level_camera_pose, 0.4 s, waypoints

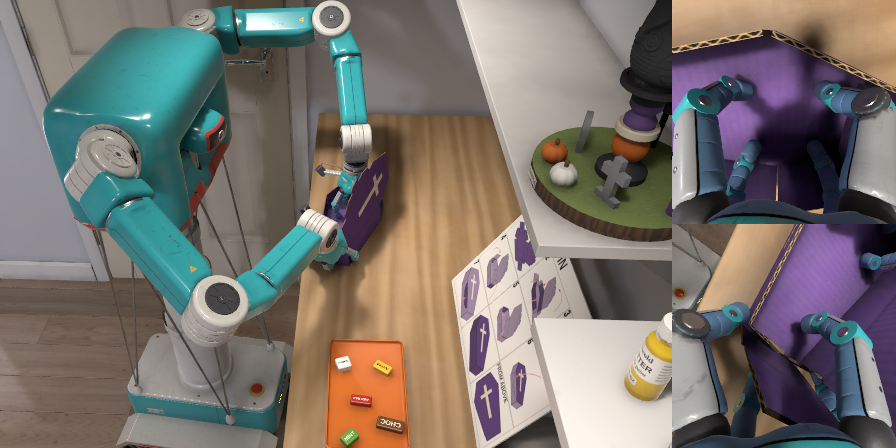R 1 968 998, 16 82 55, 96 0 -28, 78, tips 0 -45 121, 28 0 125, 0 47 126, -22 0 129. L 52 984 1173, 1 100 -1, -49 1 87, 70, tips 0 42 123, 42 0 123, 0 -42 123, -42 0 123. Base. Camera 998, 0 66 75, 100 -1 0
R500742500516582555596500472078t500500500i500500500m500500500r500500500 L513746543501600499451501587070t500500500i500500500m500500500r500500500 B500500500

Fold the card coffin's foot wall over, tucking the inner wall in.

R500745499513590542596500471077t500501502i497500499r507500500 L513748544501600500449501586071i507500502m500499500r500500501
